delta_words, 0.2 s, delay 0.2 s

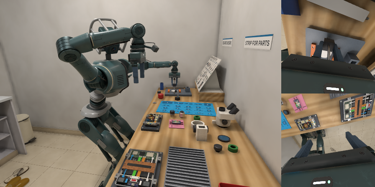R -13 152 765, 0 100 0, -24 0 -97, 110. L 327 405 1624, 0 100 0, 98 0 -19, 32. Base. Camera 484, -1 29 96, 100 5 0

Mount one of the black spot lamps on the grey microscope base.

L down 18 tipaway 0 close 31 B500500500
